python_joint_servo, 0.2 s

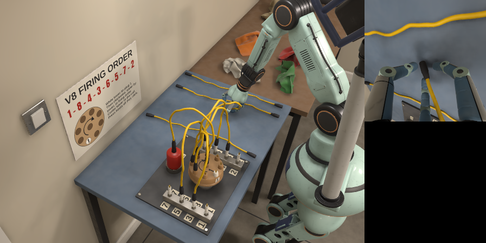R joints 24 33 124 -94 -15 -85, 428 -143 846, 32 9 -94, -88 39 -27, 36, tips 0 -26 146, 23 13 146, -22 13 147. Torso joints 292. Base. Camera -1 1006 1904, 37 -63 -69, -86 -52 1
arm.servo_j([0.419, 0.581, 2.162, -1.643, -0.261, -1.487])
arm.gripper.move(0.036)
arm.move_thumb(0.000, -0.026, 0.146)
arm.move_index(0.023, 0.013, 0.146)
arm.move_middle(-0.022, 0.013, 0.147)
torso.move(0.292)
base.move(0.000, 0.000, 0.000)

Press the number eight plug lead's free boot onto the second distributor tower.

arm.servo_j([0.419, 0.581, 2.162, -1.641, -0.260, -1.489])
arm.gripper.move(0.034)
arm.move_thumb(0.000, -0.024, 0.146)
arm.move_index(0.021, 0.012, 0.146)
arm.move_middle(-0.020, 0.011, 0.147)
